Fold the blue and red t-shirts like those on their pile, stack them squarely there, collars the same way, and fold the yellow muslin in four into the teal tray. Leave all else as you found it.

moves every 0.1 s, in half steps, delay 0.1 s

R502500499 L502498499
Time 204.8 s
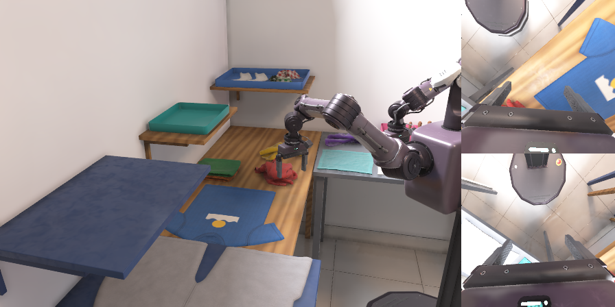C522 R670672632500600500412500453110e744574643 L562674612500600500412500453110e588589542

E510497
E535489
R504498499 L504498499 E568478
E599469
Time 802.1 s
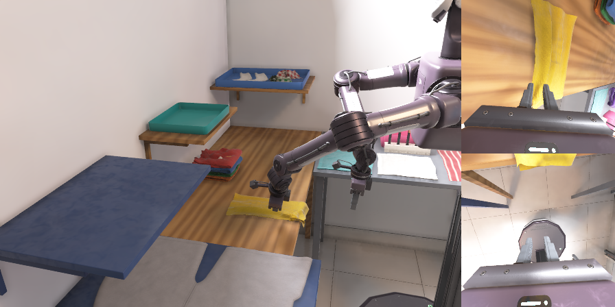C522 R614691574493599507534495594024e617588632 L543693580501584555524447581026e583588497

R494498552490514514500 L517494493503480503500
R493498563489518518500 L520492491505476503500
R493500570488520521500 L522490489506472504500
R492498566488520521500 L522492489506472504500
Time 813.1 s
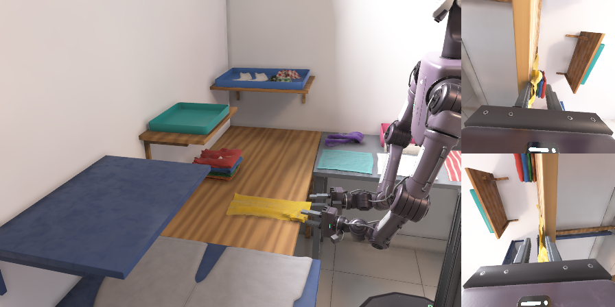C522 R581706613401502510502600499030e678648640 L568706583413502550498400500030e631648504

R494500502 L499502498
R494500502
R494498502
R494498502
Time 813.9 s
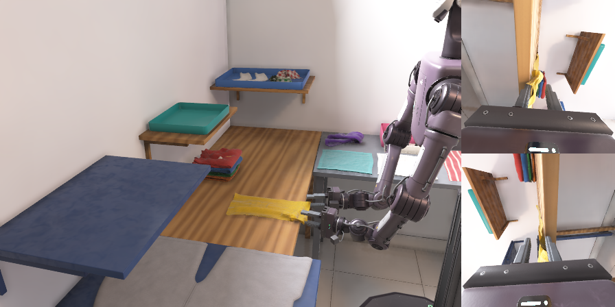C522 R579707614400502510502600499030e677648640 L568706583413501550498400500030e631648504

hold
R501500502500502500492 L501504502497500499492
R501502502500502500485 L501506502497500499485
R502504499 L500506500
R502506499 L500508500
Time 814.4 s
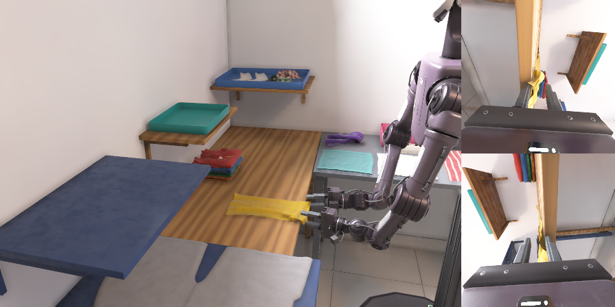C522 R579707614401502510502600499024e677648640 L568707583413503549498400501029e632648504

hold
R502500499500500500485 L500498500501500502483
R503502501 L500500500
R503506501 L500502500
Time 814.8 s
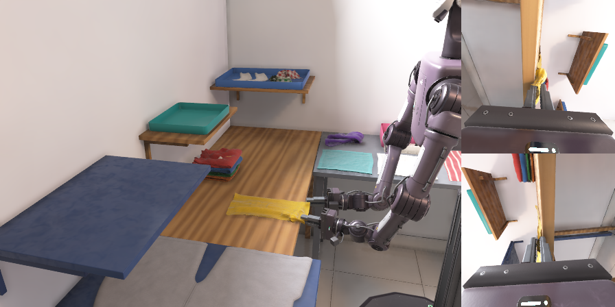C522 R579708614401502510502600499002e677648639 L568709583413502550498400501002e633648506

R500508500 L500506500
R499506498 L500508500
hold
hold
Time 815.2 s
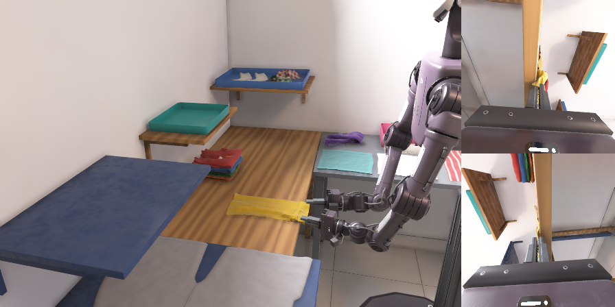C522 R578710614401502510502600499002e677648637 L568709583413502549499400501002e634649507

hold
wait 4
R502492499499500498500 L500496500499500496500
R500484500499500496500 L500488500498500492500
R500474500499500492500e497484549 L500474500497502490500
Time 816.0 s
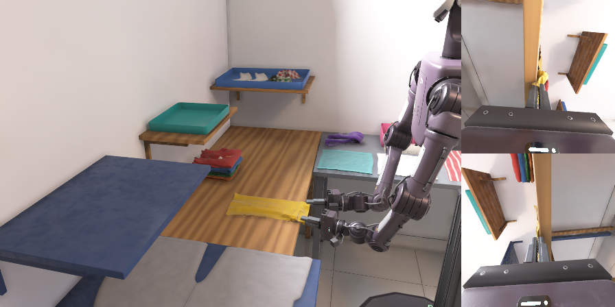C522 R579709614401502510502600499002e677648638 L568709583413503549498400501002e633648506

R502466499499500490500 L500464500497502490500
R502460499496500487500 L499458498496500487500e461474450
R500454500496498487500 L500456500495500485500e461470452
R498452501496498487500 L498454501495500485500e467472456
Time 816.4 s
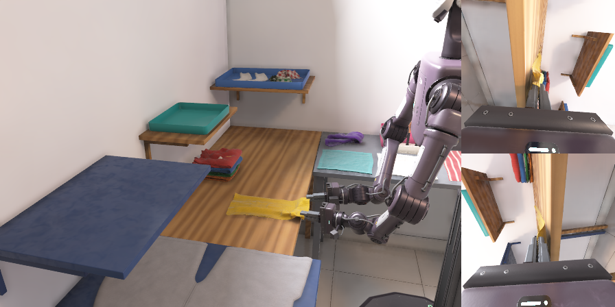C522 R578702614401510511510599497002e677644649 L567703583414512549489401504002e626644496

R494452502496500487500 L496454501496500487500e471474461
R492452502496500487500 L490452503496500487500
R489452504496500487500 L487452504496500487500
R485454505496500487500 L485454505498500486500
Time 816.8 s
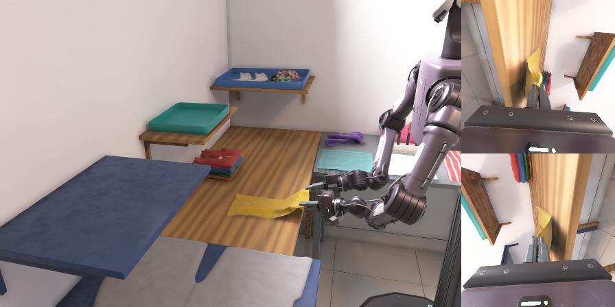C522 R577692614403521509521598494002e678638661 L566693584416523549478403508002e619638487

R482454504496500487500 L485456505498500486500
R482454504496500487500 L483454506496500487500
R481454506496500487500e489468531 L481454506496500487500
R481456506494500487500 L481456506496500487500
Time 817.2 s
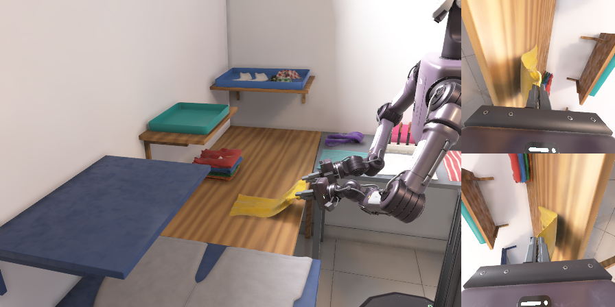C522 R573681615406533509532594490002e676630669 L562682585419534548467406511002e614631480

R481456506496500487500 L481456506496502487500
R481458506496500489500 L481456506496502489500
R479456507496500489500 L481458506497500490500
R477458507496498489500 L477458507497500490500
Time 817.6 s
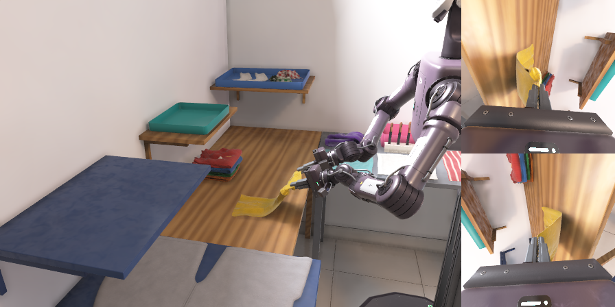C522 R569673617409541508540591488002e675626673 L558673587423542547459410513002e611627478

R477458506497498490500 L475458508496500489500
R475458508497500490500 L473458509496500489500e484482497
R473460509496500489500 L475460508497500490500
R473460509496500489500 L475460508497500490500
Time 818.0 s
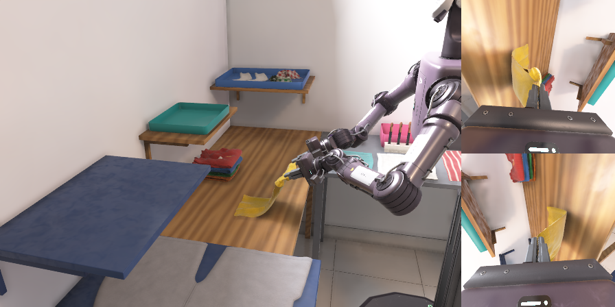C522 R563664619413548506547587486002e674622676 L552665589426550546452414516002e608623476

R475460506497500490500 L476460510496500489500
R477460506497500490500 L478458509496500489500
R477460507496500489500 L479460507497502490500
R481460506496500489500 L481458506497502490500
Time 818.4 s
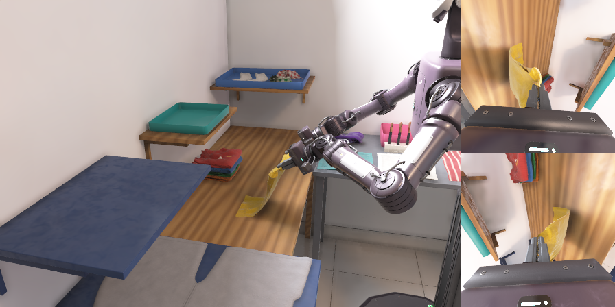C522 R556655621416555505553583483002e672622676 L546656591430556544445418517002e607624479

R482458504497500490500 L483458506497500490500
R484456503498500492500e465510476 L485458505497500490500
R487456504500500494500 L487456504496500493500
R487454504500498494500 L487452504496500495500
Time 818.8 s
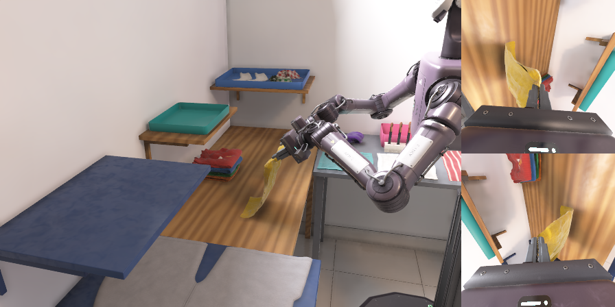C522 R552646622420560504559579481002e666625671 L541646592434561544440422519002e606628486

R489454504498498494500 L487452504499500496500
R489452504498500494500 L489452504499500496500
R490452501500500494500 L490452503496500495500
R490452501500500494500 L490450503496500495500
